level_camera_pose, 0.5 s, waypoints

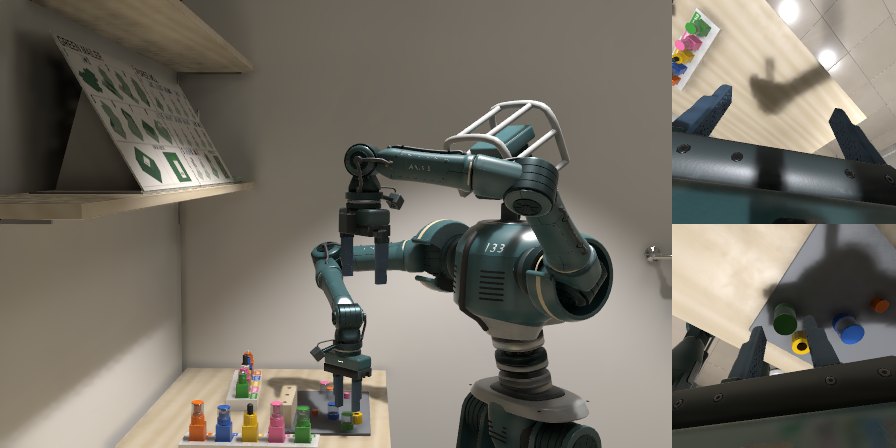R 28 557 1805, 0 100 1, -72 -1 69, 43. L 51 196 1434, 0 100 0, 48 0 -88, 110. Base. Camera 1485, 0 7 100, 100 0 0
R507639701500600501428499569043 L513549609500600500548500412110 B500500500

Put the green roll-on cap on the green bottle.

R507647702500600501429500570003
